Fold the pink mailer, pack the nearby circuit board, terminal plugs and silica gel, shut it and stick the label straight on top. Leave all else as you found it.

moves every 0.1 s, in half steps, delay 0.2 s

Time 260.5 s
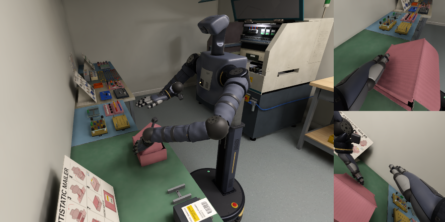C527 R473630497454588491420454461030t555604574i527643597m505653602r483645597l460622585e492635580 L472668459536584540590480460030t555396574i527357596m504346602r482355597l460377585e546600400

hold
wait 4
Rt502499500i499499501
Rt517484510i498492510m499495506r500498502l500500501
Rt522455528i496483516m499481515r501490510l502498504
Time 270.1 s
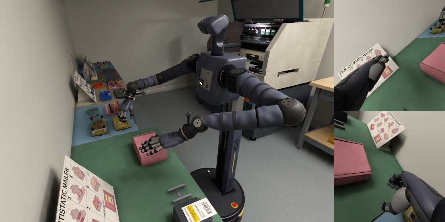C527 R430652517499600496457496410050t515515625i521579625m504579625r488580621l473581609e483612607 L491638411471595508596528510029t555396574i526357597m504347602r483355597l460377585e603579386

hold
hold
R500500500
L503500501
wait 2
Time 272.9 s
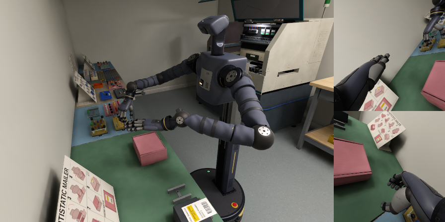C527 R430652517500600496456496410050t515515625i521579625m504579625r488580621l473581609e483612607 L468628430450586510584551482029t555396574i526357597m504347602r483355597l460377585e587613393

L513514448504486507500e529560539
L521520441503484503500e534556541
L530526436503482501500e539550542
L537532431500480500500e541544543
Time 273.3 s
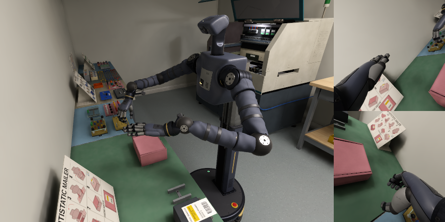C527 R430652517500600496457496410050t515515625i521579625m504579625r488580621l473581609e483612607 L470631420444582508582557491029t555396574i526357597m504347602r483355597l460377585e594626402

L541534432500480500500e543538541
L546534435499480498500e540530540
L547534439499482496500e539524536
L547532445498484494500e534518533
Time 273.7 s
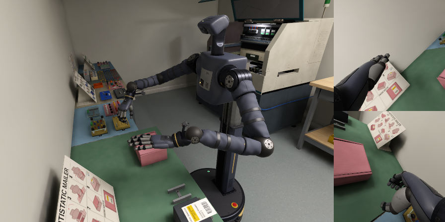C527 R430652517500600496457496410050t515515625i521579625m504579625r488580621l473581609e483612607 L478637405443582500582557504029t555396574i526357597m504347602r483355597l460377585e603634411

L546530454498486494500e531516530
L540526462499488496500e526512523
L531520471499490496500e520508517
L522512478499494496500e513504513
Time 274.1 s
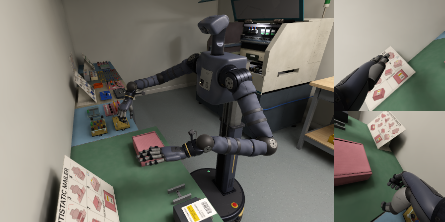C527 R430652517500600496457496410050t515515625i521579625m504579625r488580621l473581609e483612607 L489644393446584493583554513029t555396574i526357597m504347602r483355597l460377585e610637417

L513506487
hold
hold
hold
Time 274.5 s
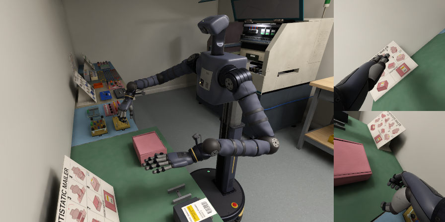C527 R430652517500600496456496410050t515515625i521579625m504579625r488580621l473581609e483612607 L493647389448585491583553515029t555396574i526357597m504347602r483355597l460377585e612638418

hold
B499500502
B494500512
B485500530
R506498498 L506498500500498500500 B477499547
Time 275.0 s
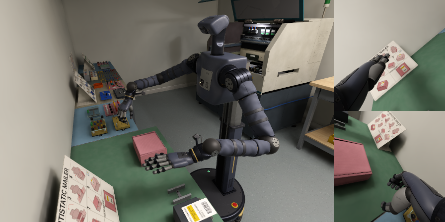C527 R430652516500600496458496410050t515515625i521579625m504579625r488580621l473581609e483612606 L495647388448585490583553516029t555396574i526357597m504347602r483355597l460377585e614638419

R510494497 L512498498 B473499555
L510498499 B473499553
B478499542
B487500526
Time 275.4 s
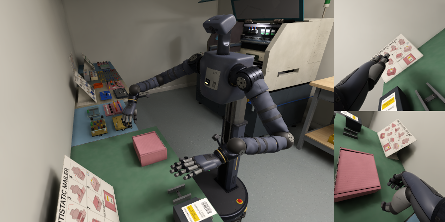C527 R445651497500600496472496404050t515515625i521579625m504579625r488580621l473581609e482612594 L528647380450585482580553529029t555396574i526357597m504347602r483355597l460377585e640638429

R490506503 L490502501
R490506503 L487502500
hold
hold
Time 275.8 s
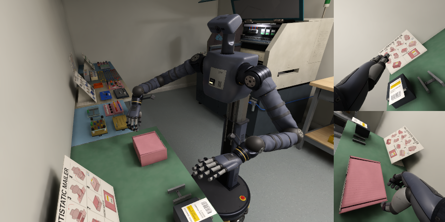C527 R449652492500600496476496403050t515515625i521579625m504579625r488580621l473581609e482612591 L537647379451585480578553533029t555396574i526357597m504347602r483355597l460377585e647638433

hold
hold
hold
L498502501
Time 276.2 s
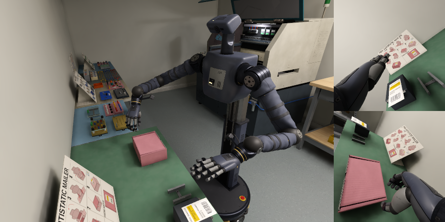C527 R449652492500600496476496403050t515515625i521579625m504579625r488580621l473581609e482612591 L537647379451585480578553533029t555396574i526357597m504347602r483355597l460377585e647638433

hold
hold
Lt503501501i500501502m500500501l500498497
Lt518516510i500508510m501505506r500507507l500500499
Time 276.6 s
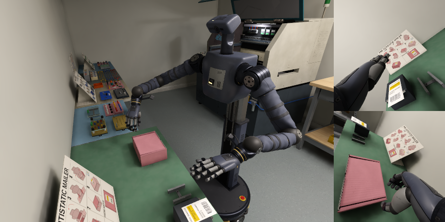C527 R448652492500600496476496403050t515515625i521579625m504579625r488580621l473581609e482612591 L537647379451585480578553533029t555396574i526357597m504347602r483355597l460377585e647638433

Lt522544528i498521520m501519516r502542523l502517513
Lt503573543i498531523m502531520r505587509l510558516
Lt461589541i498523515m501539516r507593465l517579488
Lt441575522i499517508m501528508r505558446l514562461
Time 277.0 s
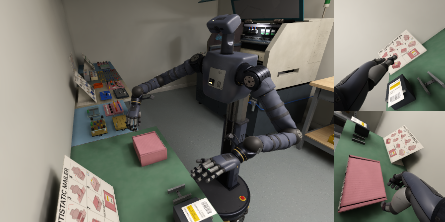C527 R448652492500600496476496403050t515515625i521579625m504579625r488580621l473581609e482612591 L537647379451585480578553533050t577436601i525377616m505365617r485401620l464400601e647638433

Lt452543506l513525460
Lt476521497l506503481
Lt491508498l502499493
Ll501500498e506492492
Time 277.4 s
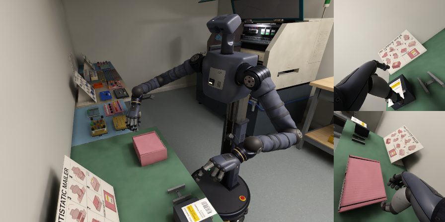C527 R449652492500600496476496403050t515515625i521579625m504579625r488580621l473581609e482612591 L537647379451585480578553533096t518509624i523398625m506393625r490459567l479462562e647638433

Ll500500499e519474479
Le526460469
Le525456467
Rt500503500i500497500m500497500r500497500l500497500 Lt500495502i500501500m500504501e522458470
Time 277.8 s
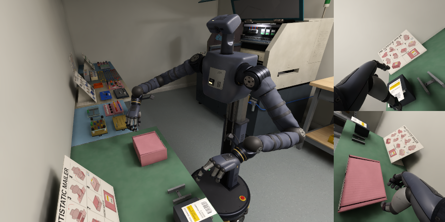C527 R449652492500600496476496403050t515515625i521579625m504579625r488580621l473581609e482612591 L537647379451585480578553533096t515513623i523398626m506393625r490459566l479461560e650633429

R502500499499498503500t500505500i500495500m500495500r500495500l500495500 L502502499499500503500t500486502i500509500m500512501e519470481
R501498497i500495500m500495500l500495500 L505508496498500507500t500487501m500512500e517482494
R501498497499498503500t500505500i500495500m500495500r500495500l500495500 L509512495497500509500t500489500i500506499m500511500e516490503
Rt500504500i500495500m500495500r500495500l500495500 L511516494494500513500t500491499i500507499m500511499e518494509
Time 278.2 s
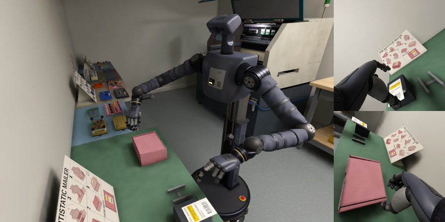C527 R449652492499600495477495403041t515519625i521575625m504575625r488576621l473577609e482612591 L537648379449584479577555532081t515501625i523407626m506403626r490459566l479461560e654627425

Rt500504500i500495500m500495500r500495500l500495500 L512518492492500515500t500489500i500510500m500512500e518494509
Rt499505500i500495500m500495500r500495500l500495500 L514520491495500516500t500488500i500510500m500512500e516492505
Rt499505500i500495500m500495500r500496500l500495500 L512518492495500516500t500488500i500511500m500512500
Rt500505500i500495500m500495500r500496500l500495500 L512520492494500514500t500490500i500511500m500512500
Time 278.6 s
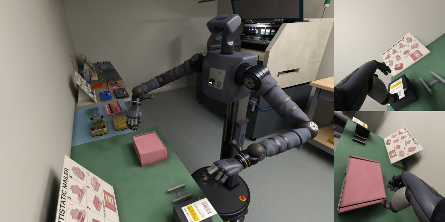C527 R449652492499600495478495403031t515523625i521569625m504569625r488570621l473571609e482612591 L539651377441577476571564530056t515488625i523417626m506417625r490459566l479461560e658625427

Rt500505500i500495500m500495500r500496500l500495500 L512520492494500514500t500491500i500512500m500512500
Rt500505500i500495500m500495500r500496500l500495500 L512518492492500515500t500491500i500513500m500512500
Rt500505500i500495500m500495500r500496500l500495500 L512518492492500515500t500491500i500506500m500505500
Rt500505500i500495500m500495500r500496500l500495500 L512520492494500514500t500496500i500505500m500504500
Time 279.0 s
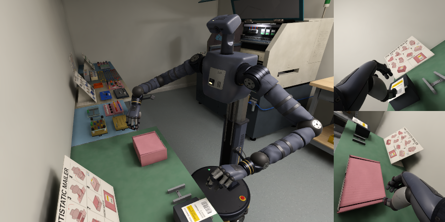C527 R449652492499600495478495403018t515530625i521563625m504562625r488565621l472565609e482612591 L542655375432568472563573526030t515476625i523431626m506432626r490459566l479461560e660621425

Rt500506500i500495500m500496500r500496500l500496500 L512520492494500514500t500496500
Rt500503499i500499500m500499500r500494500 L512518492494500514500t500496499i500505499m500504499l500500499
Rt501509497i500495498m500497499r500496500 L512518492494500514500t500498500i500501500m500501500
Rt500504499i500498500m500499500 L510520493494500514500e488506495
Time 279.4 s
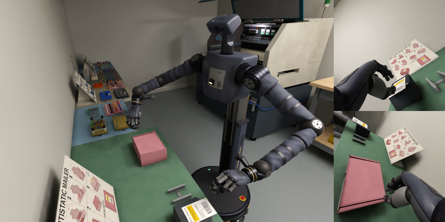C527 R449652492499600495478495403007t515536625i521557625m504557625r488559621l472559609e482612591 L544659374425559469554581523019t515470624i523437626m506437625r490459566l479461560e659621424

Rt501509498i500495499m500497499 L510520493494500514500i500499500
Rt501513495i500493497m500496498 L508520491494500513500
Rt499496501i500502500m500501500 L498522492497500509500
Rm500502501 L487522492
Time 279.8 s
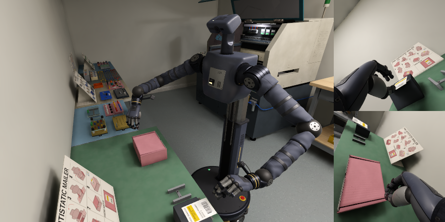C527 R449652492499600495478495403000t516544622i521554625m504554624r488557621l472559609e482612591 L546663372419549467545587519018t515470625i523437625m506437626r490459566l478461559e656623423

Ri500502501 L482520491
L480516492
L480510492
L481504493
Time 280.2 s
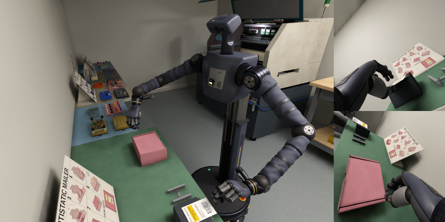C527 R449652492499600495478495403004t515538624i521556625m504556625r488557621l472559609e482612591 L543667370418547466543588518018t515470625i523437625m506437626r490459566l478461559e651627423

L483502493
L483500493498500501500
L486500494
L486500494
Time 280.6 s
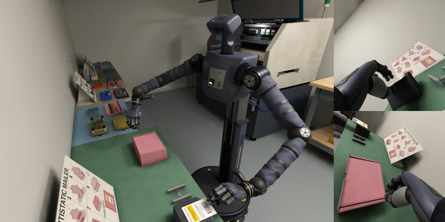C527 R449652492499600495478495403004t515538624i521556625m504556625r488557621l472559609e482612591 L539668368418547466543588518018t515470625i523437625m506437626r490459566l478461559e647629422

L486500496
L488500495
L491502497
L493500498
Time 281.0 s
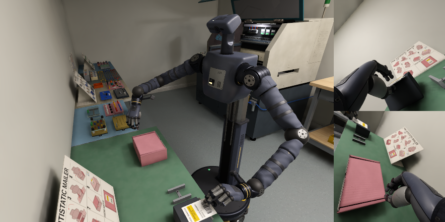C527 R449652492499600495478495403004t515538624i521556625m504556625r488557621l472559609e482612591 L536668367418547466543588518018t515470625i523437625m506437626r490459566l478461559e644630422

L497500499
hold
hold
Lt501494500i498504500m498505500
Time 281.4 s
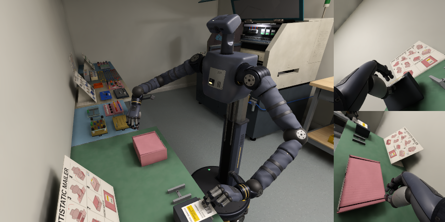C527 R449652492499600495478495403004t515538624i521556625m504556625r488557621l472559609e482612591 L535668367418547466543588518018t515470625i523437625m506437626r490459566l478461559e643630421

Lt503482495i498508497m498508496
Lt503482494i499508497m499508496
Lt503482494i500508497m500508496
Lt502485494i500508497m500508496
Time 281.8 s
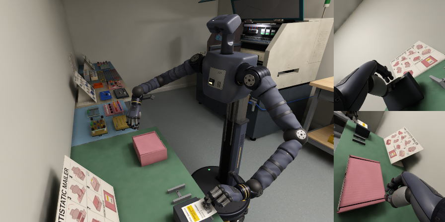C527 R449652492499600495478495403004t515538624i521556625m504556625r488557621l472559609e482612591 L535668367418547466543588518000t517457622i522444623m504444623r490459566l478461559e643630421

Lt502483492
Lt502481490
hold
hold
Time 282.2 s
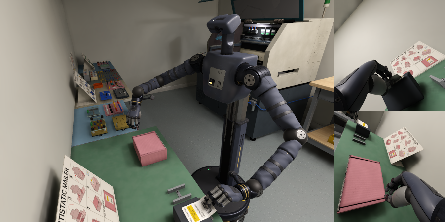C527 R449652492499600495478495403004t515538624i521556625m504556625r488557621l472559609e482612591 L534668366418547466543588518000t517455621i523444623m504444623r490459566l478461559e643630421

hold
hold
Le500486487
Le498474475
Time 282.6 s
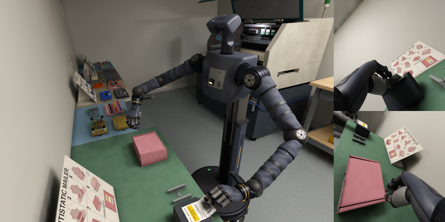C527 R449652492499600495478495403004t515538624i521556625m504556625r488557621l472559609e482612591 L534668366418547466543588517000t517454621i523444623m504444623r490459566l478461559e643630421

Le498472473
Le496472474
Le493472473
Le492472475
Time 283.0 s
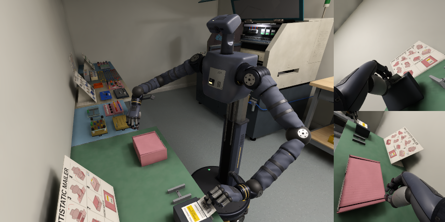C527 R449652492499600495478495403004t515538624i521556625m504556625r488557621l472559609e482612591 L534668366418547466543589518000t517454621i523444623m504444623r490459566l478461559e643625416

Le490474476
Le488474476
Le489474478
L500498500
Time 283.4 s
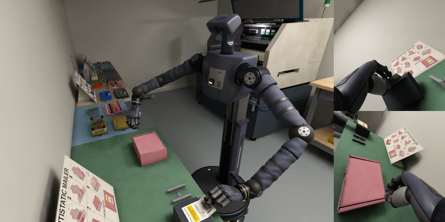C527 R449652492499600495478495403004t515538624i521556625m504556625r488557621l472559609e482612591 L535668367418546466543589518000t518454621i523443624m504444622r490459566l478461559e640619410

L500496500
L503490501
L505484503
L510478505
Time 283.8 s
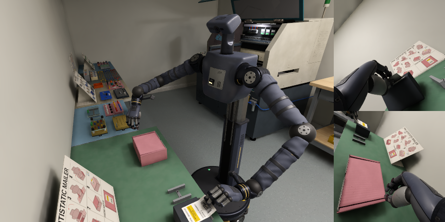C527 R449652492499600495478495403004t515538624i521556625m504556625r488557621l472559609e482612591 L535667366418547466543589518000t518454621i523443624m504444623r490459566l478461559e640616409

L514472506e518468490
L518466509
L519464513
L510466526
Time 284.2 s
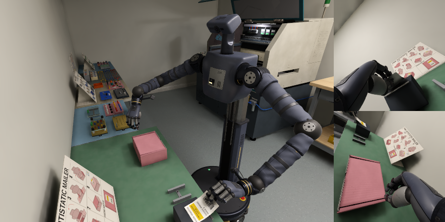C527 R449652492499600495478495403004t515538624i521556625m504556625r488557621l472559609e482612591 L538661368418547466543588518000t518453621i523443624m504445622r490459566l478461559e644610407

L495470544
L474478563498502501500
L452484580496502501500
L443488590496502501500
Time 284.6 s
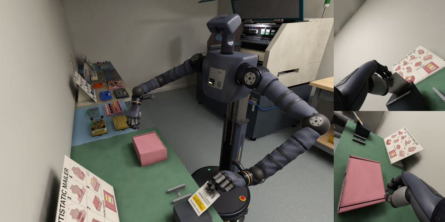C527 R449652492499600495478495403004t515538624i521556625m504556625r488557621l472559609e482612591 L537655377418546466543589517000t518453621i523443624m504445622r490459566l478461559e647606407

L439488591497502503500
L440488593497502503500e474552517
L440488593496502501500e468554519
L440490593496502501500e466558526
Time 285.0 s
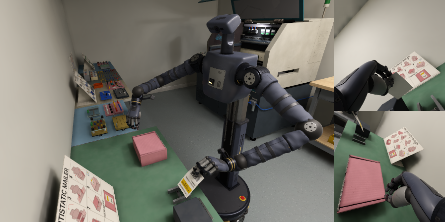C527 R449652492499600495478495403004t515538624i521556625m504556625r488557621l472559609e482612591 L523652397417544466542590514000t518453621i523443624m504445622r490459566l478461559e644616410

L441490592496502501500e462562531
L441488592496502501500e456562533
L441488592496502501500e449560537
L439488591497502503500e445558543
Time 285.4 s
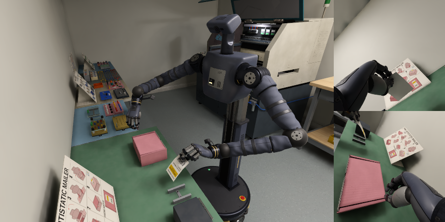C527 R449652492499600495478495403004t515538624i521556625m504556625r488557621l472559609e482612591 L510650417416543465541590512000t518453621i523443624m504445622r490459566l478461559e635630417

L439490591497502503500e439556547
L441490592496502501500e438552547
L441488592496502501500e434546551
L441488590496502501500e432540556
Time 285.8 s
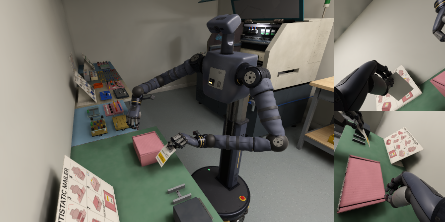C527 R449652492499600495478495403004t515538624i521556625m504556625r488557621l472559609e482612591 L497648438415540465540591509000t518453621i523443624m504445622r490459566l478461559e622642427

L441490592496502501500e430534558
L441490592496502501500e429528561
L441490590496502501500e430524562
L447494584e434516557
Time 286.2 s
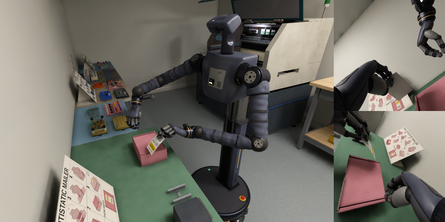C527 R449652492499600495478495403004t515538624i521556625m504556625r488557621l472559609e482612591 L484645458415538465539592506000t518453621i523443624m504445622r490459566l478461559e607650440

L454502578498500501500e437506545
L461512567e447502538
L470518556
L478516543500502500500
